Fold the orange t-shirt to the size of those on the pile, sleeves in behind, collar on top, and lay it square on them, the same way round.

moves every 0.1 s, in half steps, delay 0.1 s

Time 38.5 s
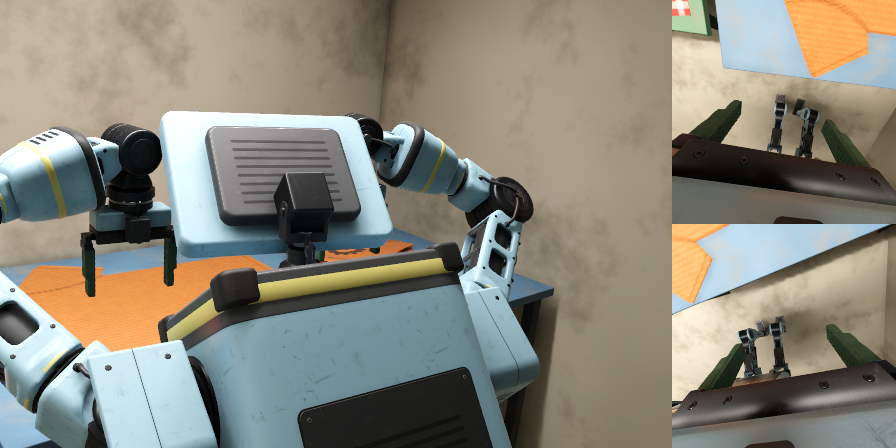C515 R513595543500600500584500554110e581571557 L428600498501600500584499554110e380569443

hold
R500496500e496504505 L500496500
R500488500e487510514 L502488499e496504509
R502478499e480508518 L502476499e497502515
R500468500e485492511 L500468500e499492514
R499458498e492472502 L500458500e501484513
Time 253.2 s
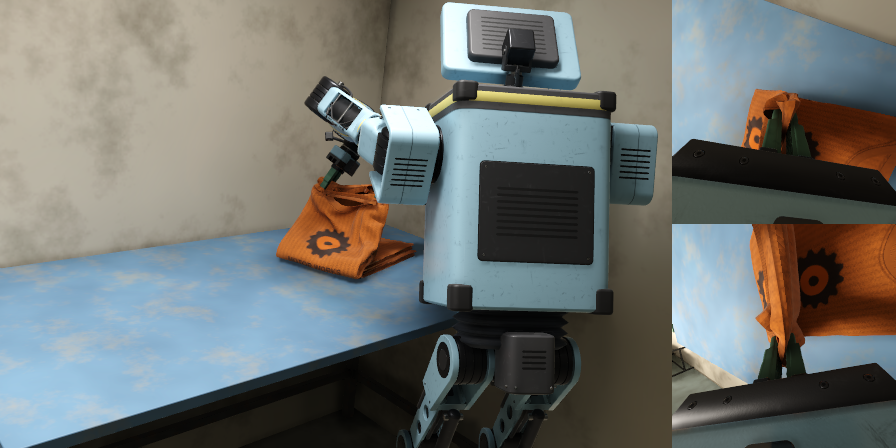C515 R543613722457589482547539579007e639573710 L502615748452587486547539579008e499543688

R530560552524498486500 L531560549526498485500
R528558544523500487500 L527556542524500486500
R524554537523500487500 L523550535523500487500
R518550531523498487500 L518544531523500487500
R513544527521498488500 L514540524521500488500
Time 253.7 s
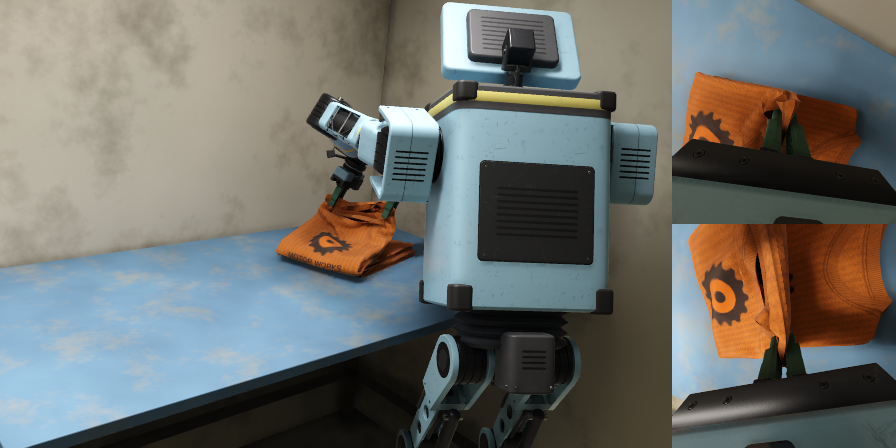C515 R550628733468595501549516585007e640575710 L509629759463593505550515585008e500551690

R512540521519500489500 L511534519519500489500
R510534517517500490500 L509530516516500491500
R507528512514500492500 L507524512514500492500e491506496
R504516507509500495500 L503514505509500495500
hold
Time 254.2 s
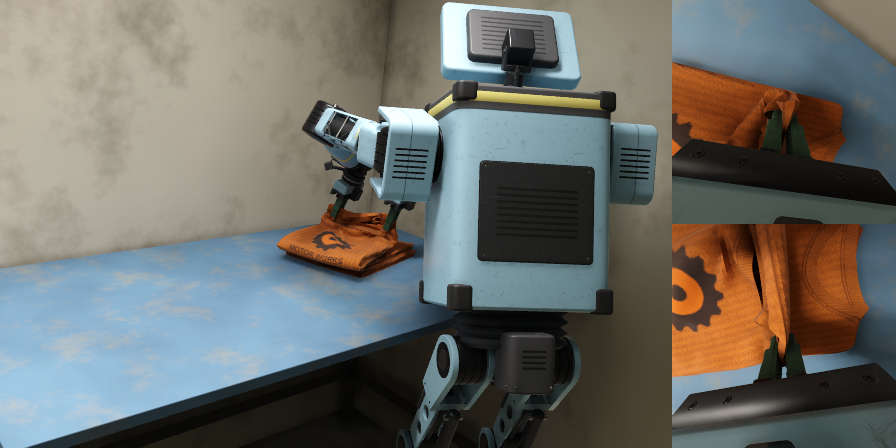C515 R552636737476596513550501587007e638576710 L511636762470594517550501587008e498555689

L500498500502500499500
hold
R500500500502500499500
hold
hold
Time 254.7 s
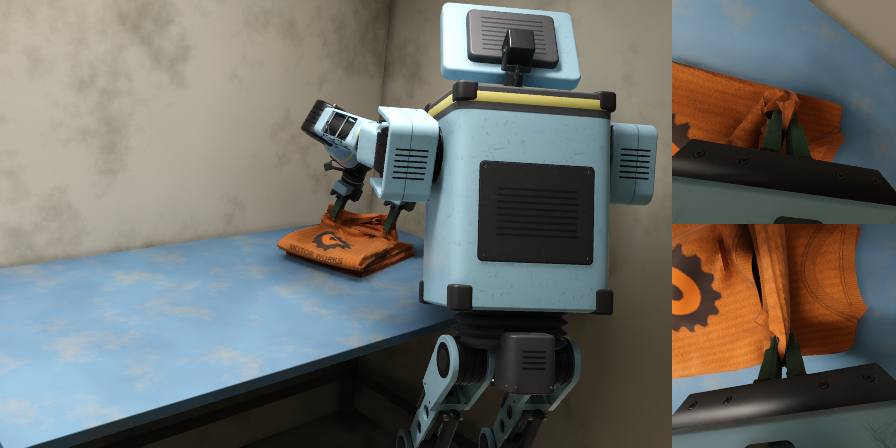C515 R552636737476596514550500587007e638576710 L510636762470594517550500587008e497554689

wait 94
R501502502500500500500 L501502502
R502506503497500502500 L500506504497500502500
R502512503491500505500 L500512504490500503500
R503518505485500506500 L503516505485500506500
R503520505483500507500 L503516505484500509500
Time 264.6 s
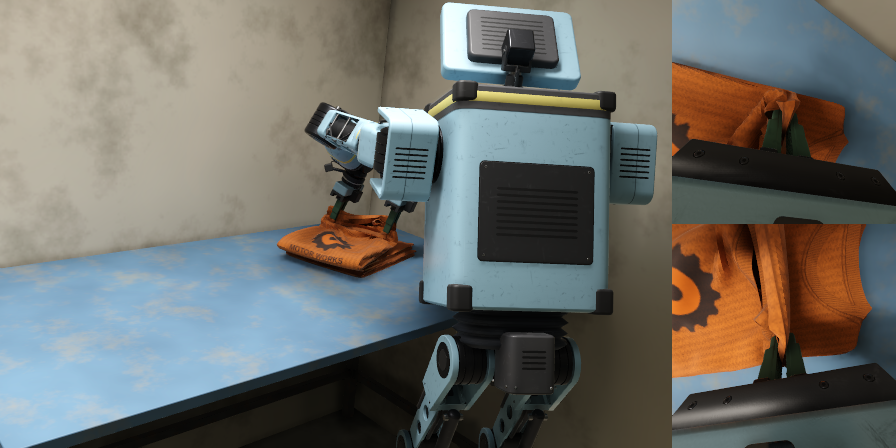C515 R552639738473596507550507587007e639578709 L511638763468594511550507587008e502557691

R501516506486500508500 L503516505486498508500
R502514503490500506500 L502512503488498507500
R501508502493500504500
R501504502 L501502502
R503502505503500498500 L500502504503502498500
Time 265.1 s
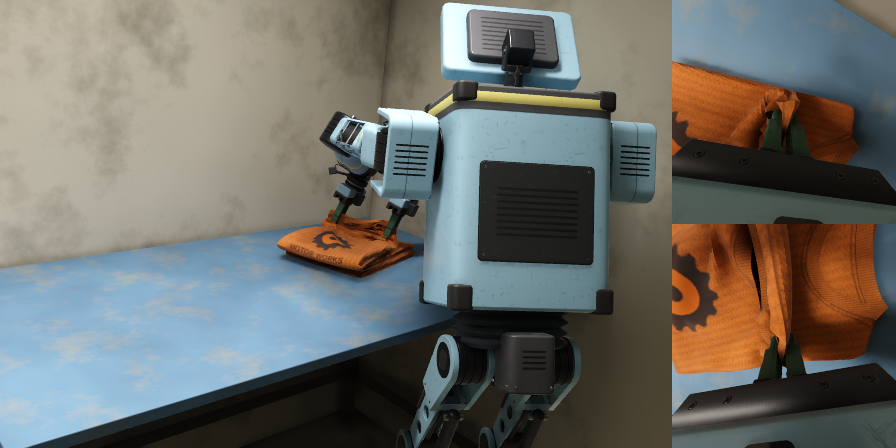C515 R553642739469595498549518585007e639581708 L511641764463593502549517586008e510561694

R506504506507502496500 L503504510507504496500
R509504511510504494500 L505502516509504495500
R511504515510506494500 L507502519510504494500
R513504518513506495500 L509502523513506495500
R515504519515504494500 L511502524515506494500
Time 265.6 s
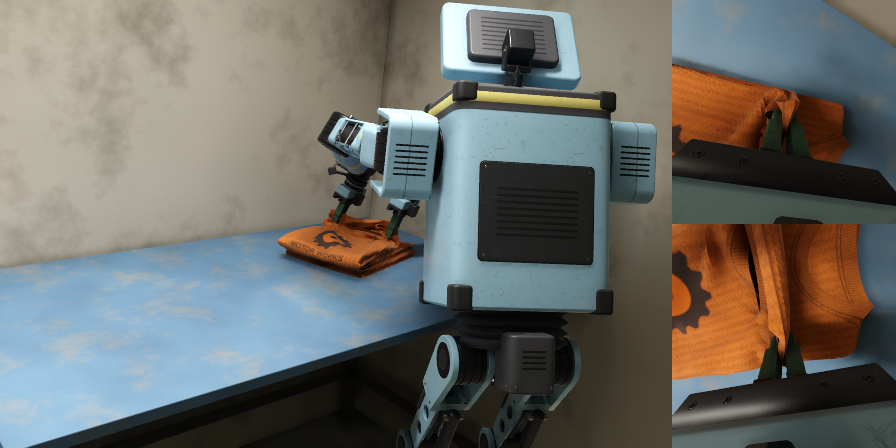C515 R555642741472596506552510585007e640580709 L512641767467594510552509585008e508561694

R516502521517504493500 L512500525517504493500
R516500521516502491500 L511500526516502491500
R516502521516500491500 L511502526516500491500
R516500521516500491500 L511500526516500491500
R515500519516500491500 L510500525517500493500
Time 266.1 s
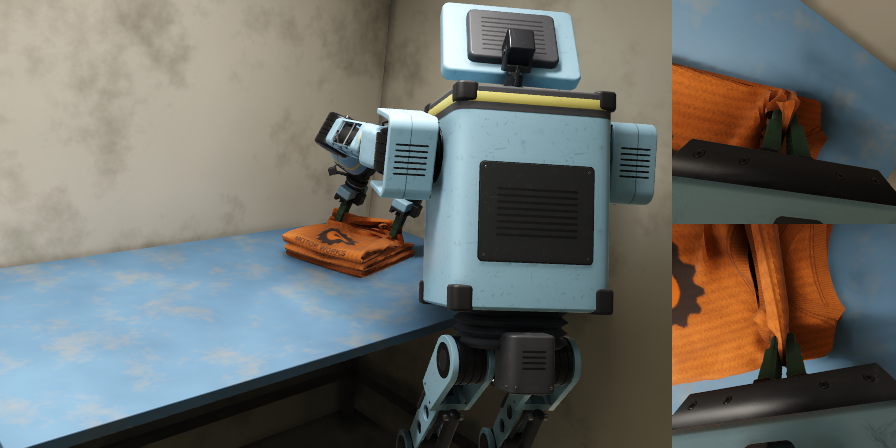C515 R558642746478596520553494584007e641578710 L515641773473594523554495584008e506562693

R514498520514500492500 L509498523515500494500e497496499
R511500515510500494500 L509498520512500493500e500496500
R510498513509500495500 L508496518510500494500
hold
R504500502502500496500
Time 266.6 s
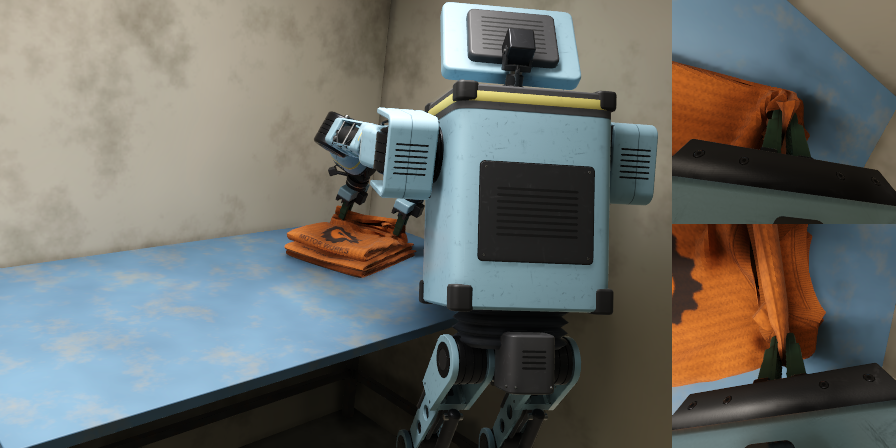C515 R561642750483594529553484583007e642576711 L518641778479592532553483583007e506561693

L499500503
R500500500
hold
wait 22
R495486496495500503500 L499488494495500503500
R488472491488498507500 L500474484488498507500
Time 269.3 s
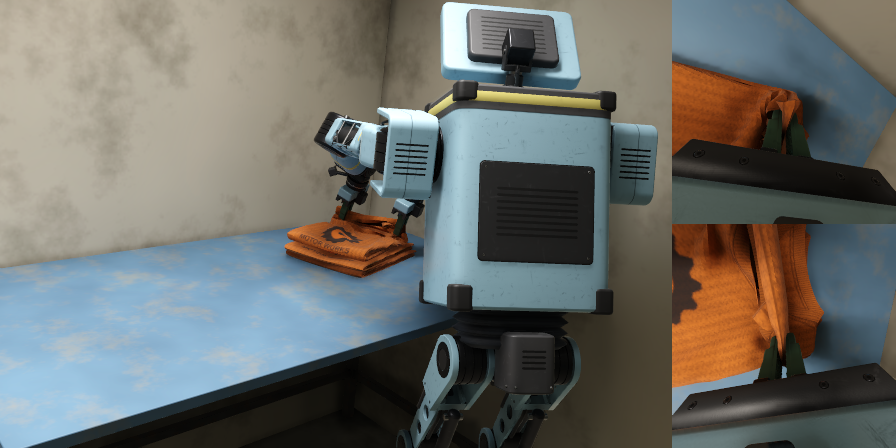C515 R562642750484594530553483583007e642575710 L518641778479592533553483583007e506562693

R483460487482496508500 L500462479483498510500
R483454482480496509500 L497458474481498511500
R479446475477498513500 L489452469477496513500
R478442469476500514500 L483448466476498514500
R477434460474500515500 L476440463475500517500
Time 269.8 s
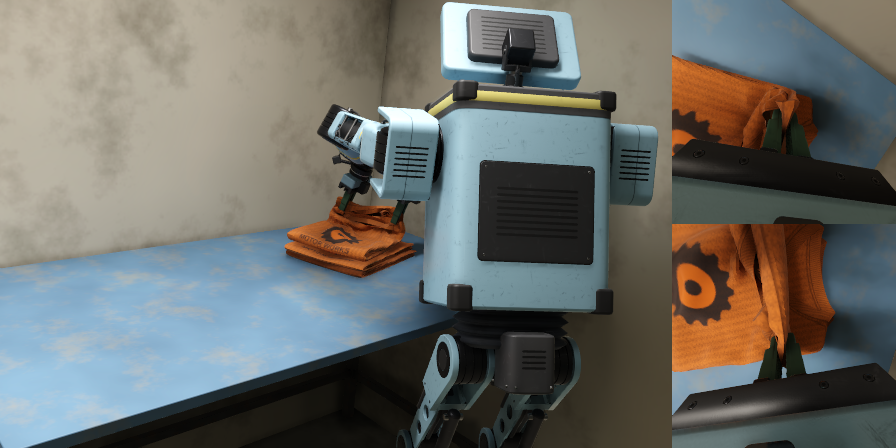C515 R557630745474596511552504585007e642572711 L516630771469594515552503586007e508554694

R473428453474498515500 L470434455473500518500e502458499
R468424445473500518500 L464428447473500518500e493454495
R464422438473500518500 L463424440472500516500e488450491
R461420437472500516500 L460422435472500516500
R459420433472500516500 L457422434472500519500
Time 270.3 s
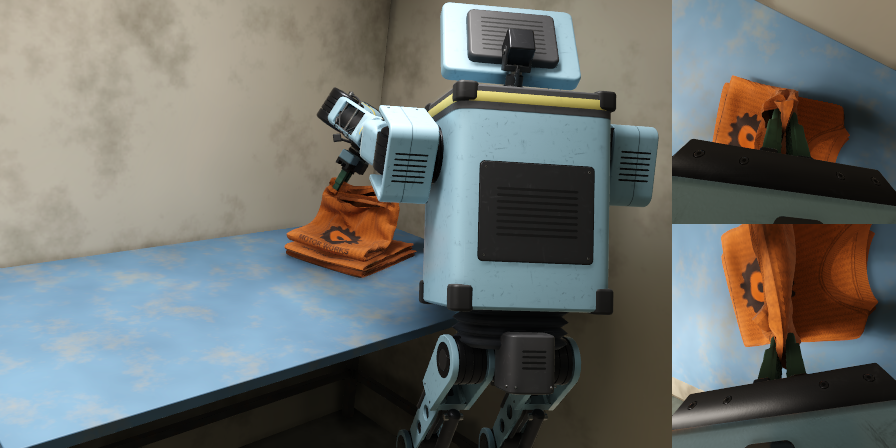C515 R548610731460591489549532581007e641568712 L508611758456589493550531581007e505542691

R458418432474502515500 L456422433473500518500
R460420431474502515500 L456422433473500518500
R457426430475500517500 L455428431475500517500
R458434432477500516500 L455436431477500516500e475458473
R457440430477500513500 L453440430477500513500
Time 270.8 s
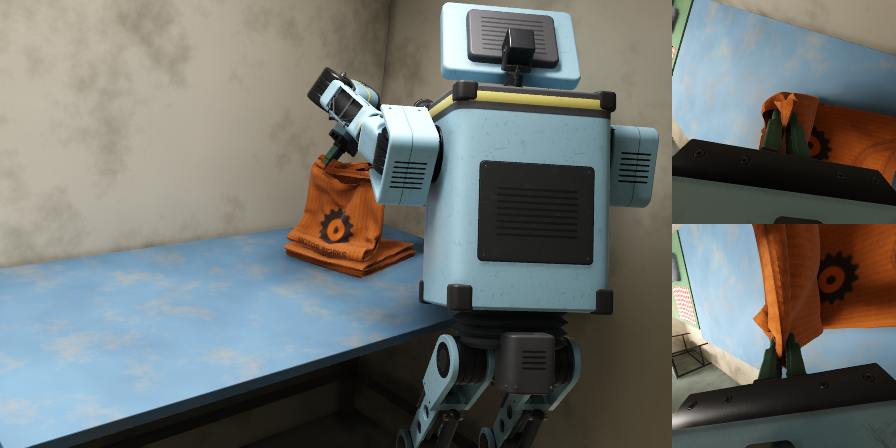C515 R537589713448580469544556570007e636566711 L497591739443578474544556570007e498530684

R454444429479500512500 L454446429477500513500
R454458429482500513500 L455462431482500513500
R457472434484500512500 L456476433484500512500e469478467
R462486439484500509500 L459486438484498509500e475478468
R464490442488500507500 L463492445488498507500e476478466
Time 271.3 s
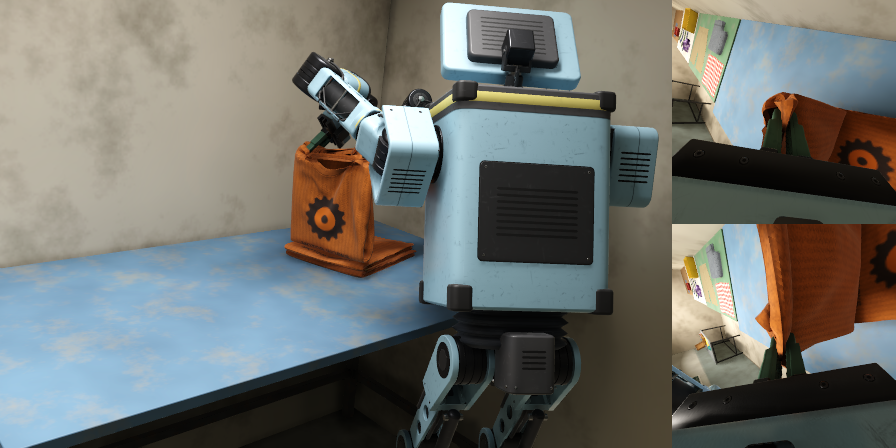C515 R526579696441569458538570560007e630566708 L486581723435567463538570560007e490524676

R468496449490500506500 L466498450491500505500e476486470
R472498456492500507500 L472498459493500504500e481488474
R484520477 L484518477495500503500e492502493
R498534497 L498534497
R508538514502500499500 L507538512502500499500
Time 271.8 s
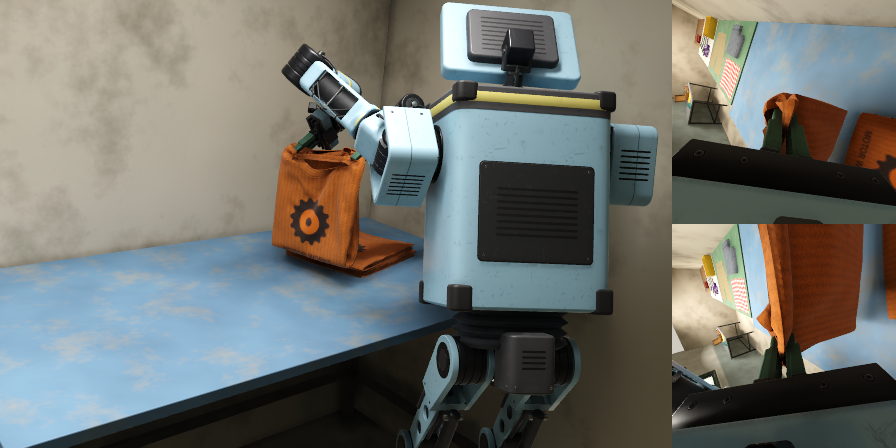C515 R518579684437562453535576555007e625570705 L478581711433561458535576555007e484521669

R516536523505500497500 L514538520503500498500
R524532537509500495500 L523530535509500495500
R534530550512500493500 L534530550512500493500
R538530561514500492500 L539530559516498491500
R541536562516498491500 L539536559516500488500
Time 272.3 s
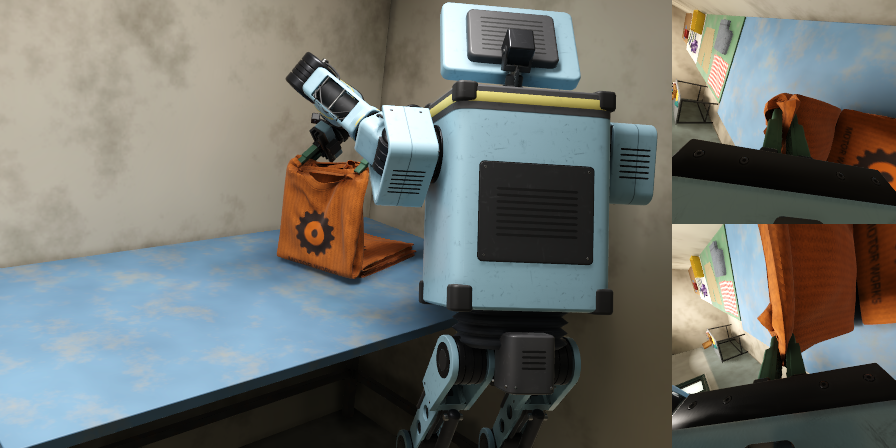C515 R523588691440568457538571559007e630572707 L483590718435566462537571559007e488526675

R540540560516498488500 L539540559516500488500e531522533
R538544561518498487500 L539544559519500489500e531520530
R539550563521498488500 L540548560521500488500
R541556562523500487500 L539552559521500488500
R539560559523500487500 L536556558522500485500
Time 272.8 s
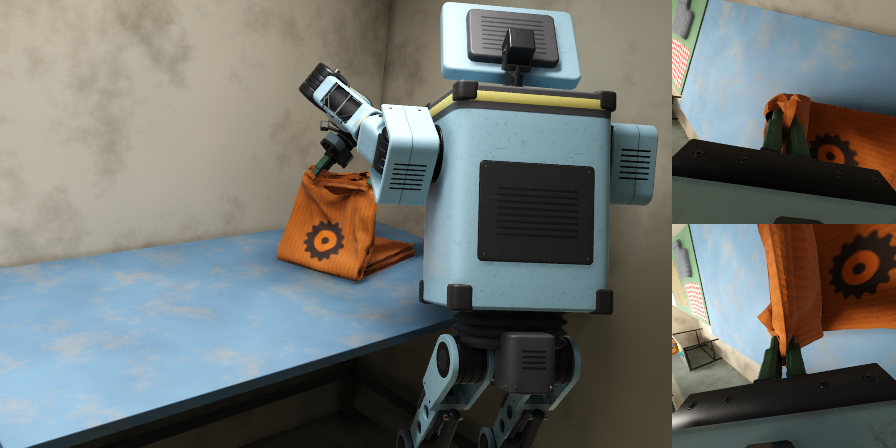C515 R535601710449581470544554572007e637571710 L495603736444579474544555571007e497534685

R536560558522500485500 L536558558523500484500
R535562556522498485500 L535560556524498486500e507550517
R532562555524498486500 L536562553524498486500e509548516
R530562552524498486500 L530560547524500486500
R526556545524498486500 L525552543524500486500
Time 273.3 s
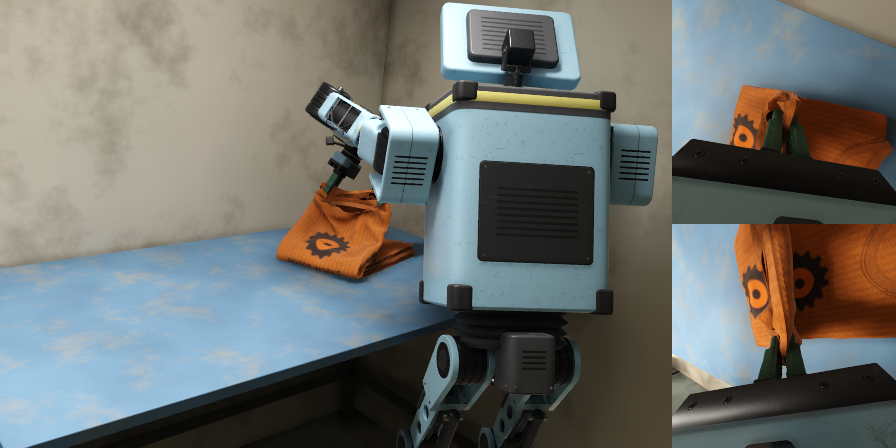C515 R545618725460591487548533581007e640572711 L504619751455589491548533581007e500546689

R524554537523500487500 L523550535523500487500
R518546531521500488500 L520544530521500488500
R516542528519500489500 L517538525519500489500
R513542523516500491500 L513536523517500490500
R510542517510500494500 L508536518512500493500
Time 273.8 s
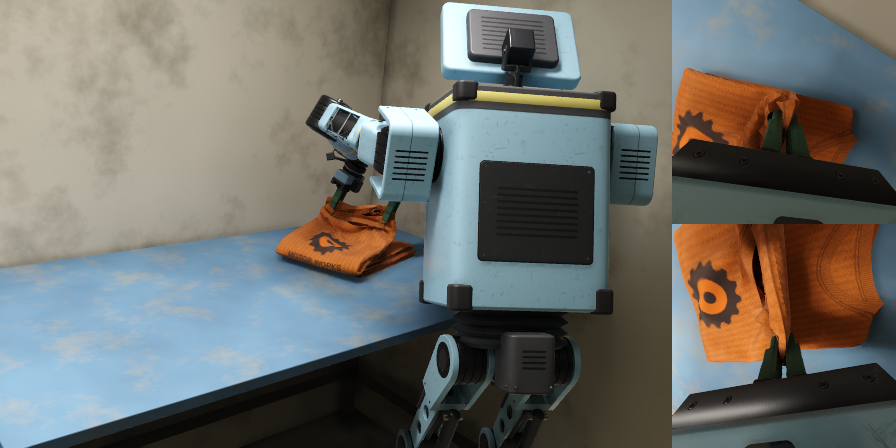C515 R550629734470595503550513586007e640573710 L509630759464593506550514586007e500552690

R506536515507498496500 L506534515507500496500
R504520511 L505522509
hold
L500500500502500499500
L500500500
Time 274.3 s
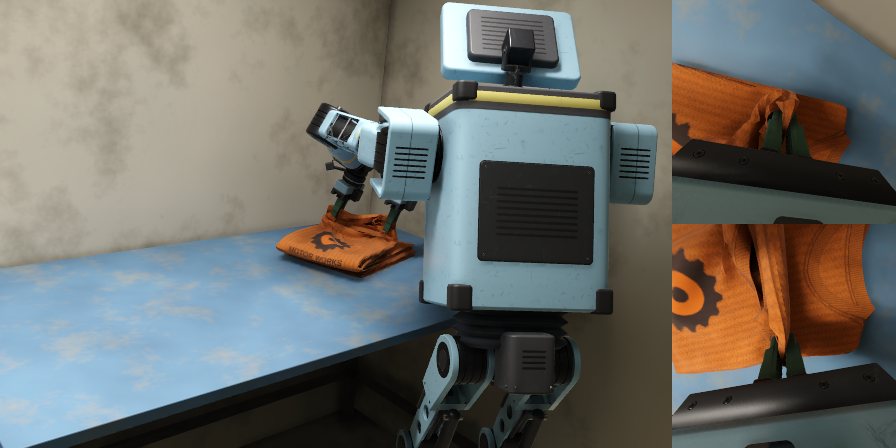C515 R552637737473596508549507587007e639576710 L510637762467594511550507586007e500556690

R500502500
hold
R500500500
hold
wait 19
R501506502498500501500 L501504502498500501500
